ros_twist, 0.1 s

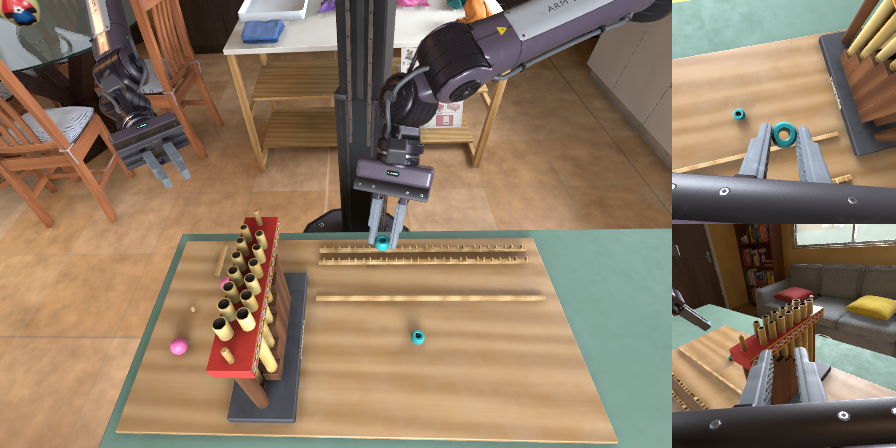R 528 -114 288, 50 85 -17, 86 -50 0, 20. L 484 228 213, 55 3 -83, 5 -100 0, 23. Base. Camera 831 310 662, -59 -28 -76, -37 93 -5

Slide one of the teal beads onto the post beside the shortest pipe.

right_twist: {linear: {x: 0.000, y: 0.000, z: 0.000}, angular: {x: 0.00, y: 0.00, z: 0.00}}
right_gripper: {position: 0.020}
left_twist: {linear: {x: 0.055, y: -0.248, z: 0.138}, angular: {x: -0.02, y: 0.00, z: -0.47}}
left_gripper: {position: 0.017}
cmd_vel: {linear: {x: 0.000, y: 0.000}, angular: {z: 0.00}}
